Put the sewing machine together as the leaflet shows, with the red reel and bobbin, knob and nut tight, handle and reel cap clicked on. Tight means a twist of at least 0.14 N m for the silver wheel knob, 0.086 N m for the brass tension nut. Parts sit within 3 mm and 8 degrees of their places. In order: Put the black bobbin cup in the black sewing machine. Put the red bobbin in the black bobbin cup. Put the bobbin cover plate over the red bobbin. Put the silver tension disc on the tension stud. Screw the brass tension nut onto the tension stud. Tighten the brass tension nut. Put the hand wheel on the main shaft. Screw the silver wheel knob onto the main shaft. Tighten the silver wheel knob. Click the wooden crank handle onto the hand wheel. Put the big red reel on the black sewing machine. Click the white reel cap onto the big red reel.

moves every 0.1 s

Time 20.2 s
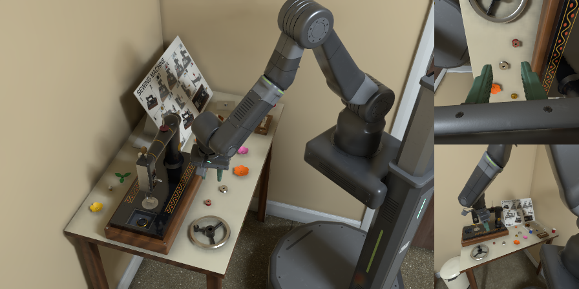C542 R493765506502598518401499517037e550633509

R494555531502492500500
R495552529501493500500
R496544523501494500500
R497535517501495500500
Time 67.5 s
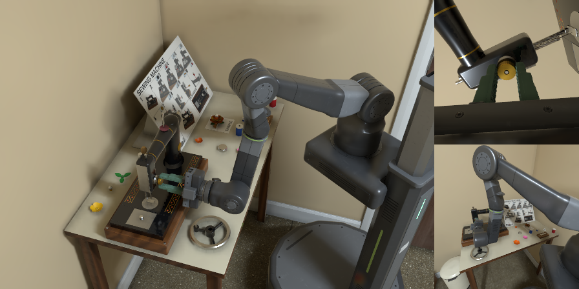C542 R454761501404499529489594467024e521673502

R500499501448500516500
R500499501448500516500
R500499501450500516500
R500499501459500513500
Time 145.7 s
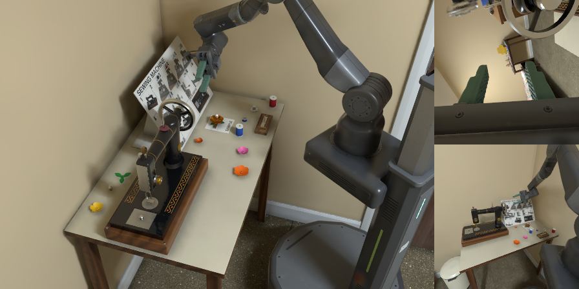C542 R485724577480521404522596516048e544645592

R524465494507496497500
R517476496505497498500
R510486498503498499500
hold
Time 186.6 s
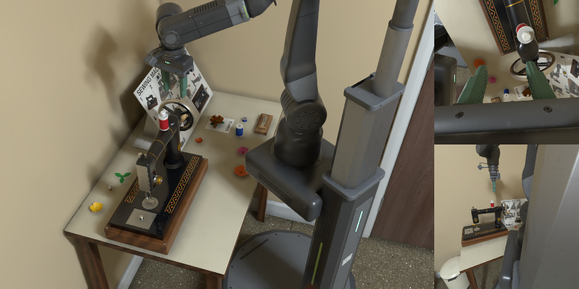C542 R467707540500600501416500554050e549607531

R508496500
R503498500
hold
hold
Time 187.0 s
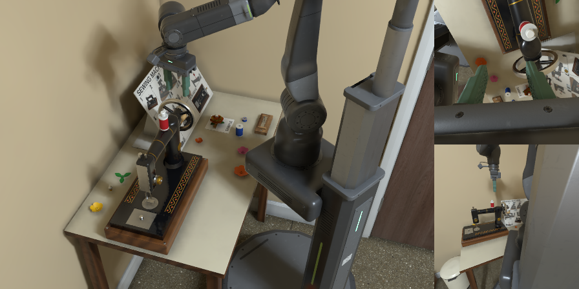C542 R469707539500600501416500554050e551607531

R501500501
hold
hold
hold
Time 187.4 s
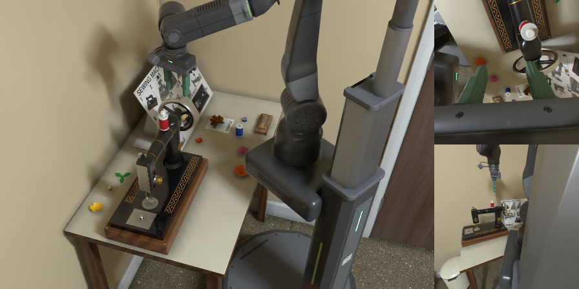C542 R469707539500600501416500554050e551607531

hold
hold
hold
hold
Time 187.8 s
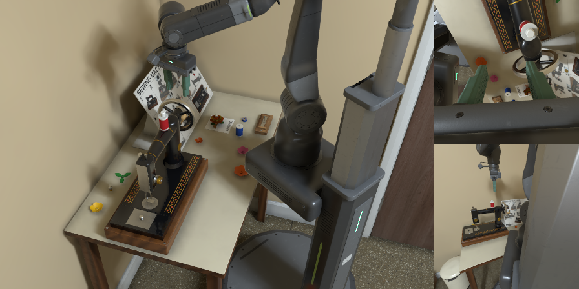C542 R469707539500600501416500554050e551607531

done
